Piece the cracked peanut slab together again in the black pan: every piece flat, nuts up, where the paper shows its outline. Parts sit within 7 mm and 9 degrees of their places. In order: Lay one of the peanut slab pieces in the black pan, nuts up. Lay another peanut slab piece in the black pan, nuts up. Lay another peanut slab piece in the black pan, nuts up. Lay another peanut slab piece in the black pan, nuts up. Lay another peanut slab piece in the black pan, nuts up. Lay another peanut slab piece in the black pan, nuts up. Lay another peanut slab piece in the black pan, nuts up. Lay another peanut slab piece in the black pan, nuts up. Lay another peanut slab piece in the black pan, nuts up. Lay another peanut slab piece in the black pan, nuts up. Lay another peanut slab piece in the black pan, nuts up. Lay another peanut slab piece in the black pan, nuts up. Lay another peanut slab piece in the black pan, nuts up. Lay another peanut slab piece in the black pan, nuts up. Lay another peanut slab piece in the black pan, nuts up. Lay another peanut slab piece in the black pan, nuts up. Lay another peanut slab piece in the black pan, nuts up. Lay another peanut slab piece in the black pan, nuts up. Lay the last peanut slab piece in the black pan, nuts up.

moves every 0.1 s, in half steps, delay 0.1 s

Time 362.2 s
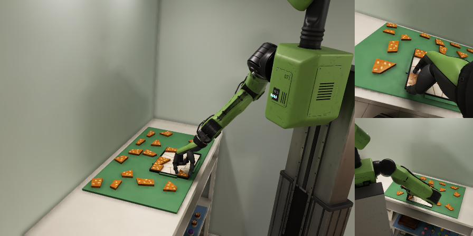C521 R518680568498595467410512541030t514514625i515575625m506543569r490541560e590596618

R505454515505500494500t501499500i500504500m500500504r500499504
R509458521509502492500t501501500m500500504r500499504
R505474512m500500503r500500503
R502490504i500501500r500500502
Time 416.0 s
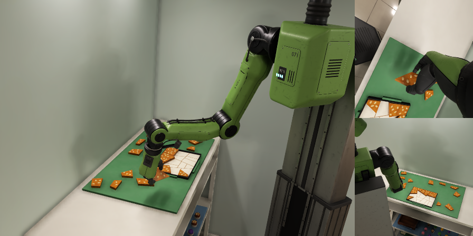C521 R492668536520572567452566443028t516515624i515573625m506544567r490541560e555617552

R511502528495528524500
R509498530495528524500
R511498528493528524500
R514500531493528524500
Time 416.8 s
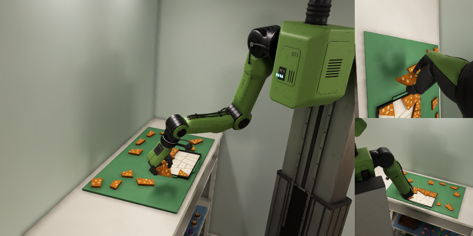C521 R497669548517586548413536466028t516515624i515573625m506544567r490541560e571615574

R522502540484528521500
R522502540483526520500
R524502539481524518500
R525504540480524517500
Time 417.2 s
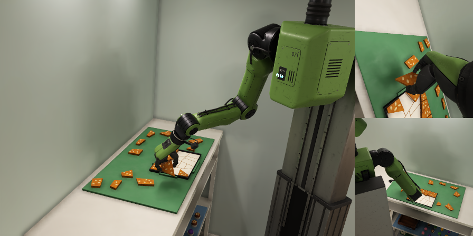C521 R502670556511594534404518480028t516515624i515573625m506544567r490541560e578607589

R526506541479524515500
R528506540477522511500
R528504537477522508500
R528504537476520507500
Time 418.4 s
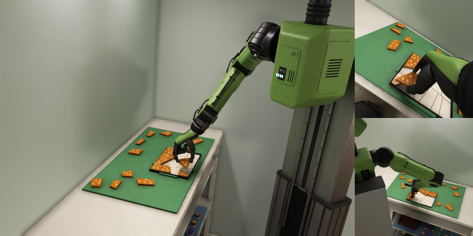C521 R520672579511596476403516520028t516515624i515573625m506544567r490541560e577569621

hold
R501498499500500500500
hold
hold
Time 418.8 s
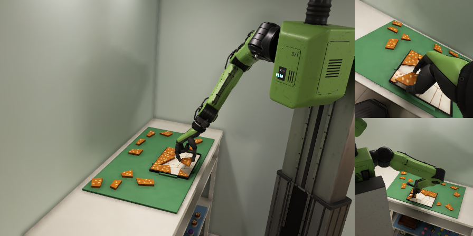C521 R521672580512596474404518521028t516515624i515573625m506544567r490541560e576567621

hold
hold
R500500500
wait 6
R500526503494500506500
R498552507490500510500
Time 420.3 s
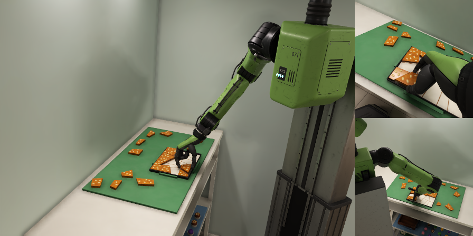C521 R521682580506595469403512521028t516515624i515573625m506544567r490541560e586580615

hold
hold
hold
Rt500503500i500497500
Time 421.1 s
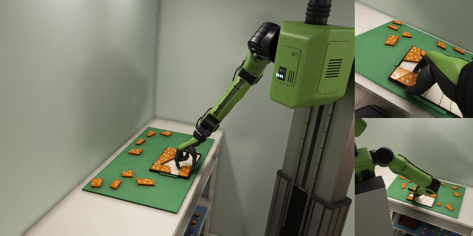C521 R521682580506595469403513521031t515514625i515575625m506544567r490541560e586580615

R501462501504500493500t500497500i500506500m500500502r500500502
R504452501509498489500t500499500i500505500m500500504r500499504
R508454503511500489500t500501500m500500505r500499504
R507472502507500493500m500500505r500499503
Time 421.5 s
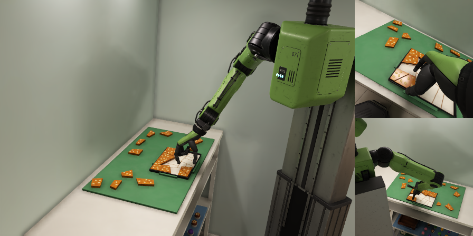C521 R522673581513596475404518521036t515511625i515581625m506543571r490541564e577568621

R506490500503500497500i500501500r500500502
hold
R503500500r500500501
hold
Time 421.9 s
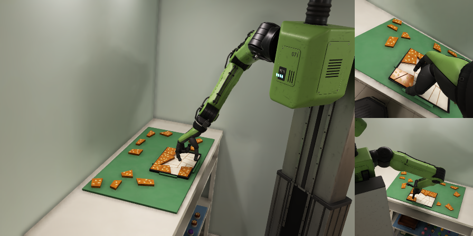C521 R523672581514596476404519522036t515512625i515581625m506543574r490540566e576566622

hold
hold
hold
hold
B500500496
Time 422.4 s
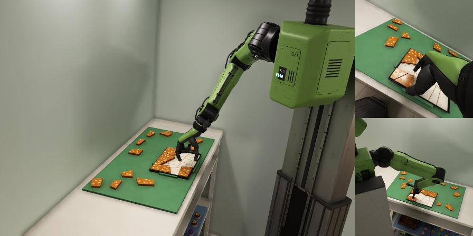C521 R523672581514596476404519521036t515512625i515581625m506543574r490540566e576567622

B500500484
B500500466
R501500501 B500500450
R503500503 B500500439
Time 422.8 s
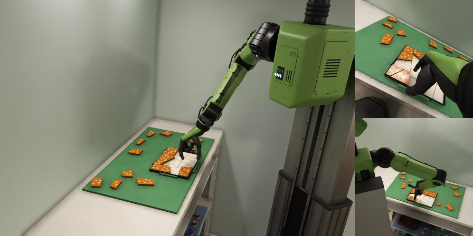C521 R528672587512596475406519528036t515512625i515581625m506543574r490540566e581566623

B500500434
B500500436
B500500443
B500500455
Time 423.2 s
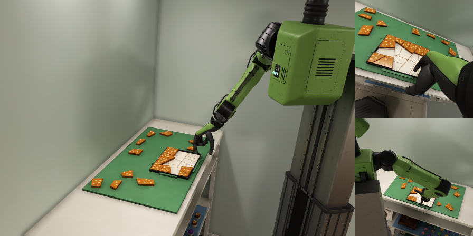C521 R546672603507596473414519547036t515512625i515581625m506543574r490540566e607566628

B500500471
hold
hold
hold
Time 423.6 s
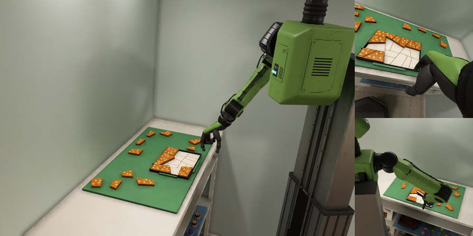C521 R550672607505596473417519552036t515512625i515581625m506543574r490540566e613566628

R498498499
hold
hold
R501500498
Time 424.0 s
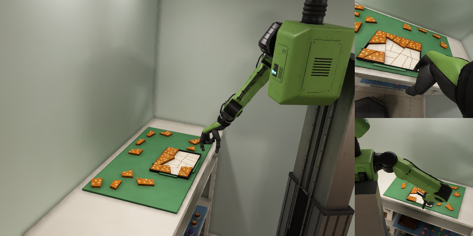C521 R550672607505596473416519551036t515512625i515581625m506543574r490540566e613566628

hold
hold
R497500505502500501500t500501500i500499500
R480504535513494500500t500502500i500498500
R461506568526488502500t500505500i500495500m500500498r500500498
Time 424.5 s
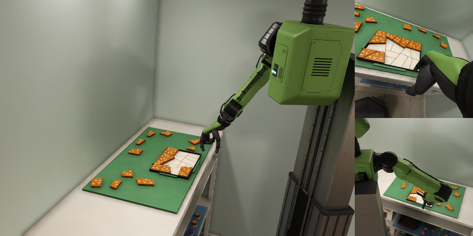C521 R550672607505596473416519551036t515512625i515581625m506543574r490540566e613566628

R451506583530486502500t500501500i500499500m500500501r500500501
R450506585531488500500t500505500i500495500m500500499r500500499
R453504584533488501500t500502500i500499500m500500501r500500501
R460504579530490499500t500504500i500496500r500500499
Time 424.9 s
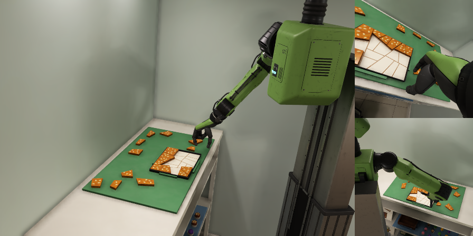C521 R539674626506600497411506545029t515516625i515577625m506543573r490540565e607570628

R475502550518494500500t499500500i500501500r500500501
hold
Rt500499500
hold
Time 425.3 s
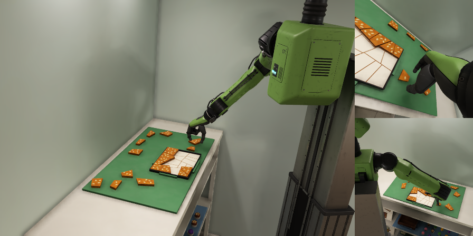C521 R535674636506600508409502542028t515517625i515576625m506543574r490540566e605572628

R498500499
hold
hold
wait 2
R485524499503500504500
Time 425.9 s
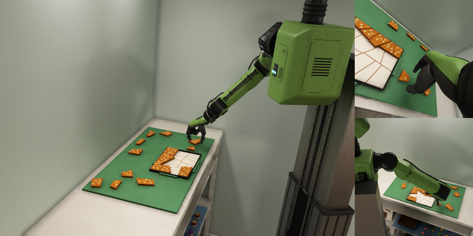C521 R535674636506599508409502542028t515517625i515577625m506543574r490540566e606572627

R474550498504498506500t500501500
R479552494t500506499i500495499m500500499r500500499
R488538496501500503500t500502500i500498500m500500501r499500500
R495522497t500504500i500496500m500500499r500500499
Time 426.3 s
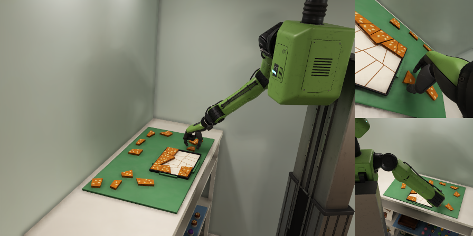C521 R531683635503599510409498542024t515520624i515575625m506543574r490540566e607584620

Rt500498500i500500501m500500501r500500501
hold
Rt501504500i500495500
Rt501503501i500494500
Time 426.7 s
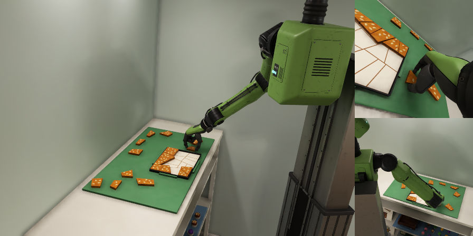C521 R531684635502599510409498542022t514521624i515573626m506543574r490540567e607587618

Ri500493500
Rt501505500i500494500r500500499
Rt501502499i500497499
Rt502506498i501494498m500500498r500500498
R497492505t502506499m500500497r500500497
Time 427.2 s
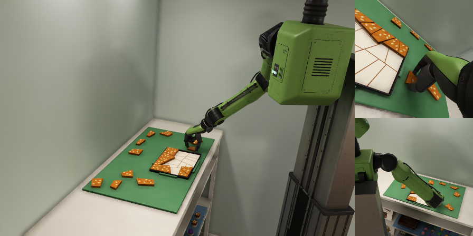C521 R531684634502599510409498542018t514523624i515568626m506543574r490540566e607587618

R497472505m500500497r500500497
R496456503500500500500i500497500m500500497r500500497
R498450499t500505499m500500497
R501462498i500496499r500501498
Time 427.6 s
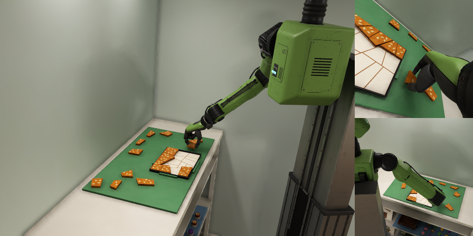C521 R531678635503599510409498542017t515524624i515568626m506543570r490540562e606578624

R501482498500500500500
hold
R500500500500500500500
hold
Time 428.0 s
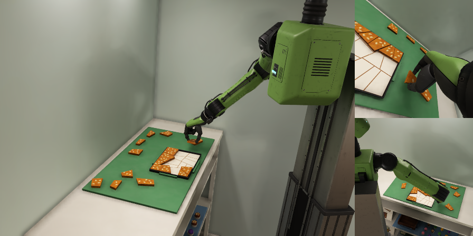C521 R531674635503599510409499542017t515524624i515568625m506543569r490541561e605575626

R498500490499508502500
R493498474496524503500
R492498462496534503500
R494500459496538503500
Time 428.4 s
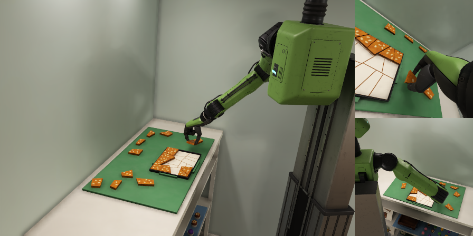C521 R530674631503600507417499555017t515524624i515568625m506543569r490541561e606580623

R494500459495538502500
R495500462495538502500t499504499
R497500462495538502500
R498500461493538501500
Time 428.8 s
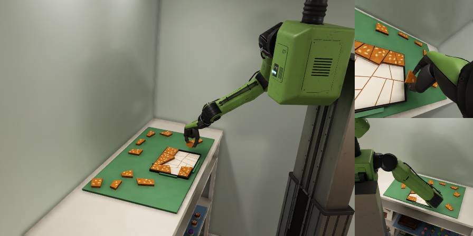C521 R529674622503600502436500577017t514524624i515568625m506543569r490541561e607589616

R498498461494538499500
R497498458494538499500
R497500458492538498500
R496500460492538498500
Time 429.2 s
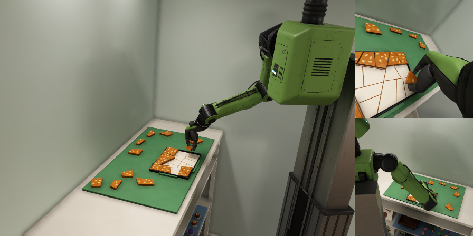C521 R528674614503600496457504590017t514524624i515568625m506543569r490541561e606596610

R496498460492538498500
R498498459492536498500
R498498459493536496500
R497498458493538496500
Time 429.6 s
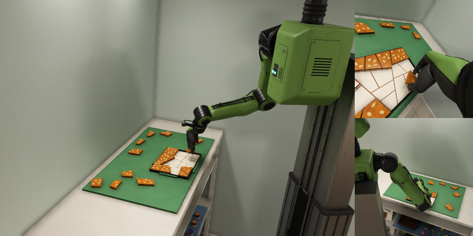C521 R527673604502599489488511599017t514524624i515568625m506543569r490541561e601606599

R496496455493538496500
R496496455494538495500
R496496455494538495500
R497494453495536493500
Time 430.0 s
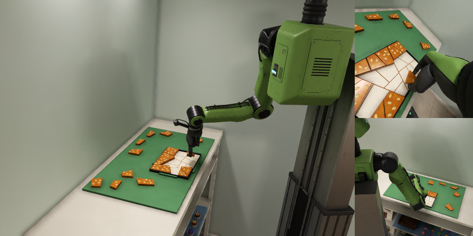C521 R527672594501599484517516597017t514524624i515568625m506543569r490541561e595612590

R497494462496528494500
R498498481499514497500
hold
hold
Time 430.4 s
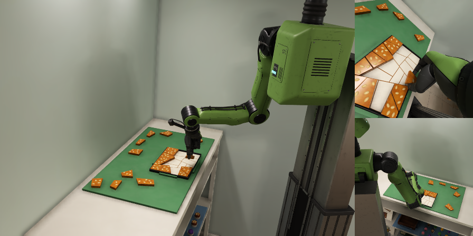C521 R526672589501598482530516594017t514524624i515568625m506543569r490541561e591614586

R501500498
R499500497500500500500
hold
hold
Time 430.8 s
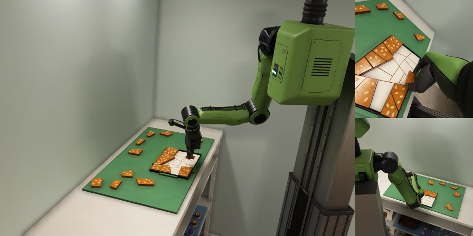C521 R526672589501598482530517594017t514524624i515568625m506543569r490541561e591614586

hold
hold
R498526504498500499500
R497552505497502496500
R498550504497502496500
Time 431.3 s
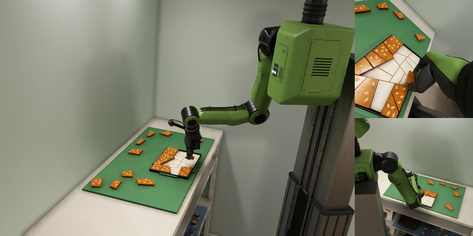C521 R526676590502598481531517594017t514524624i515568625m506543569r490541561e590615584

R500534500498502499500
R502518496497500501500
R503506495
hold
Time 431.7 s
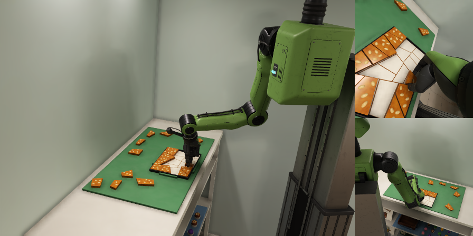C521 R526682589503598479531519593017t514524624i515568625m506543569r490541561e589615583

hold
hold
R500498500t500503500
Rt500501500i500499500
Rt500499500i500501500
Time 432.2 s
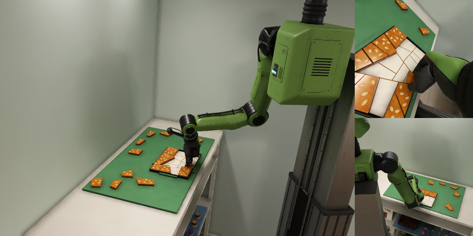C521 R526682589503598479531519593017t513523624i515567625m507543569r490541561e589615583

R500496500t500498500i500503500
R501480498502500501500t500497500i500503500
R502462496504500502500t500497500i500503500
R505454491t501498500i500504500m500500502r500499502
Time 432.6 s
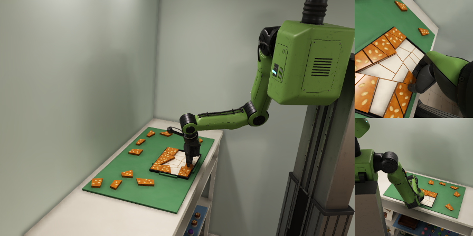C521 R526679589502598480531518593021t513521624i515571625m506543569r490541561e590615584

R505456487m500500504r500499504
R503472490m500500504r500499504
Rt501500500m500500503r500500503
hold
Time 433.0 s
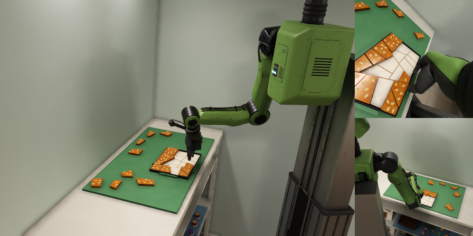C521 R527672587502598481531518593024t514520624i515574625m506543573r490540565e591615585

Rr500500501
R500500500
hold
hold
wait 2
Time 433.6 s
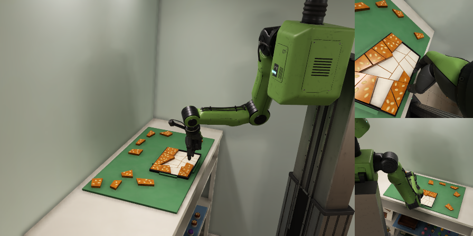C521 R527672587502598481531518593024t515520624i515574625m506543574r490540566e591615584

B500500495
B500500481
B500500463
R502500501 B500500450
R504500502 B500500446
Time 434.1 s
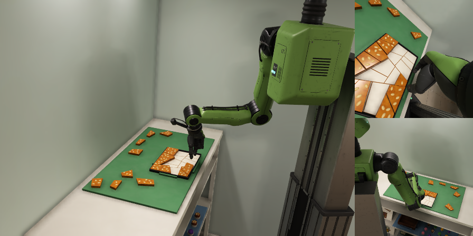C521 R533672593501598481538517591024t515520624i515574625m506543574r490540566e598615586

B500500452
B500500466
B500500485
R496500499
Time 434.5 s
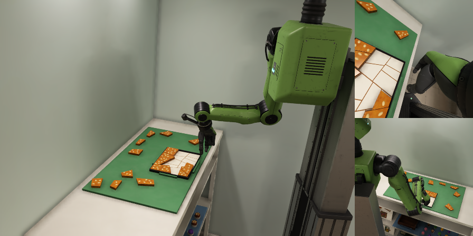C521 R544672603498598481549518585024t515520624i515574625m506543574r490540566e606615587

R496500499500500500500
hold
hold
hold
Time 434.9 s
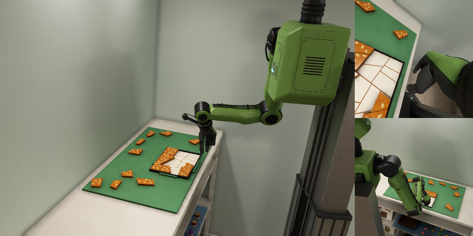C521 R543672603498598481549518585024t515520624i515574625m506543574r490540566e606615587

R491504541507510496500t500491500i500509500
R483508583515518492500t500483500i500517500
R480508600517522490500t500480500i500519500m500500501
R482506603517524492500
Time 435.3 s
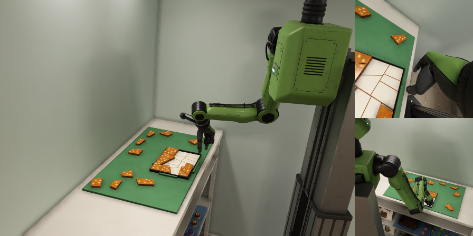C521 R541673614501599488557510582042t515508624i515587626m506543574r490540566e598613593

R486504602516524494500
R491502601516524494500
R495500600516524496500
R497498601513524497500
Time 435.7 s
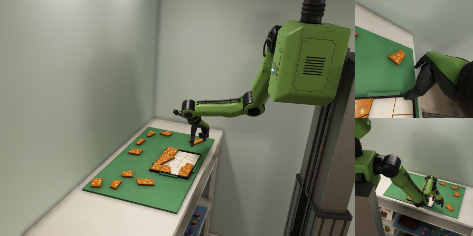C521 R538674634504600497570499572056t515498624i515595625m506543574r490540566e588609598

R500496598513524499500
R503496588510522503500
R505496551508514502500
R504496516
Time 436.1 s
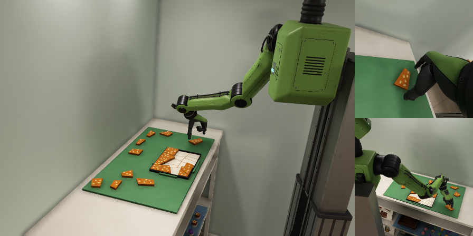C521 R538674657505600505582493557056t515498624i515595625m506543575r490540566e575601605

hold
hold
R500500500500500500500
hold
